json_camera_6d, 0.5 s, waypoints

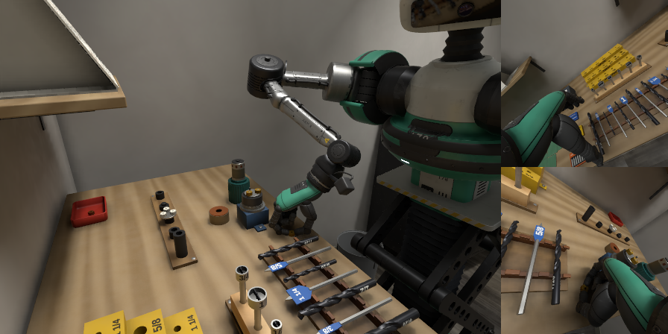R 94 159 658, 2 93 37, -100 -1 8, 3, tips 17 33 106, 18 58 108, 7 44 69, -10 40 61, -21 40 55. L 271 63 217, 2 93 37, 89 -19 41, 96, tips 15 12 123, 21 -106 124, 4 -106 125, -13 -107 122, -28 -104 102. Base. Camera 1247, -2 -93 -37
{"right": {"position": [0.094, 0.159, 0.658], "rotation": [-0.082, 0.367, -0.927, -0.996, -0.009, 0.085], "gripper": 0.003, "thumb": [0.017, 0.033, 0.106], "index": [0.018, 0.058, 0.108], "middle": [0.007, 0.044, 0.069], "ring": [-0.010, 0.040, 0.061], "little": [-0.021, 0.040, 0.055]}, "left": {"position": [0.271, 0.063, 0.217], "rotation": [-0.449, -0.318, 0.835, 0.893, -0.185, 0.409], "gripper": 0.096, "thumb": [0.015, 0.012, 0.123], "index": [0.021, -0.106, 0.124], "middle": [0.004, -0.106, 0.125], "ring": [-0.013, -0.107, 0.122], "little": [-0.028, -0.104, 0.102]}, "base": [0.000, 0.000, 0.000]}

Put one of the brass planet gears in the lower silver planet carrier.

{"right": {"position": [0.091, 0.126, 0.646], "rotation": [-0.043, 0.368, -0.929, -0.999, 0.008, 0.049], "gripper": 0.000, "thumb": [0.018, 0.036, 0.105], "index": [0.018, 0.056, 0.107], "middle": [0.007, 0.044, 0.067], "ring": [-0.010, 0.041, 0.059], "little": [-0.021, 0.040, 0.055]}, "left": {"position": [0.271, 0.063, 0.217], "rotation": [-0.448, -0.318, 0.835, 0.894, -0.185, 0.409], "gripper": 0.096, "thumb": [0.015, 0.012, 0.123], "index": [0.021, -0.106, 0.124], "middle": [0.004, -0.106, 0.125], "ring": [-0.013, -0.107, 0.122], "little": [-0.028, -0.104, 0.102]}, "base": [0.000, 0.000, 0.000]}
